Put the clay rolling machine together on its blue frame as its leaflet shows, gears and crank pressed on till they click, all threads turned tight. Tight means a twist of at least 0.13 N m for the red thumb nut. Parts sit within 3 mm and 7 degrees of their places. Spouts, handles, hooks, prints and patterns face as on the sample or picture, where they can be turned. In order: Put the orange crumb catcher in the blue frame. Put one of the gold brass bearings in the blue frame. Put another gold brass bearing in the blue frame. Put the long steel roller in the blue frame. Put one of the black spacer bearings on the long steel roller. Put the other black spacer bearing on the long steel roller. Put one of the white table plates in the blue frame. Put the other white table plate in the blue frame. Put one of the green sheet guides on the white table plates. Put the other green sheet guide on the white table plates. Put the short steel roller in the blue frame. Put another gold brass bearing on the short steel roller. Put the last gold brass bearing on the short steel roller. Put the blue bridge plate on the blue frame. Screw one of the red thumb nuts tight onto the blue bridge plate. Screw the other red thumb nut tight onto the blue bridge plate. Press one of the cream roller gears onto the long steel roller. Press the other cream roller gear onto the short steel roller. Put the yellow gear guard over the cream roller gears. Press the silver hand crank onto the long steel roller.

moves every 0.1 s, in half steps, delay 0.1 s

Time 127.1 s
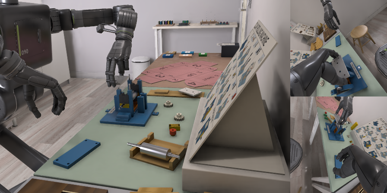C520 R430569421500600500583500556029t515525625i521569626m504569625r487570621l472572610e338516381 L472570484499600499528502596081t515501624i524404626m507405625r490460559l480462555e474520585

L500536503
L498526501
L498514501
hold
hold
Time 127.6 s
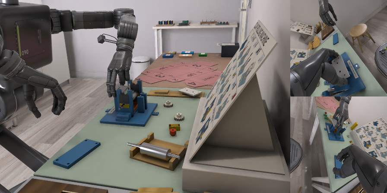C520 R430569421500600500583500556029t515525625i521569626m504569625r487570621l472572610e338516381 L472577484500600498527502596081t515501624i524404626m507405625r490460559l480462555e474523585

hold
L500502503498500497500
L500506503496500495500
L498508504
L500508503
L500508503
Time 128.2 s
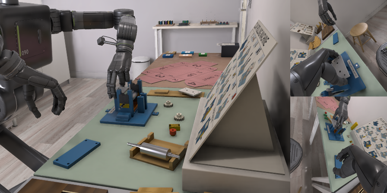C520 R430569421500600500583500556029t515525625i521569626m504569625r487570621l472572610e338516381 L472579485502600497528502596081t515501624i524404626m507405625r490460559l480462555e474524585

L498506501
L498502501
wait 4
L498500504
hold
hold
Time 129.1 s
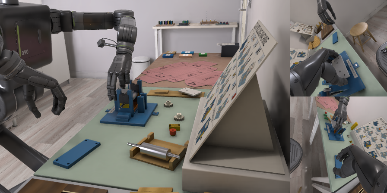C520 R430569421500600500583500556029t515525625i521569626m504569625r487570621l472572610e338516381 L472580485502600497528503596081t515501624i524404626m507405625r490460559l480462555e474525586

hold
Lt500490501i500504501m500506500l500500501
Lt501500500i500500501m500501500l500500501
Lt500501500i500499500m500499500l501500500
Lt500501500i500499500m500498500l501500500
Lt500502500i500498500m500498500
Lt500502500i500497500m500497500
Lt500506500i500495499m500495500r500500502l500500501
Lr500502503l500499503
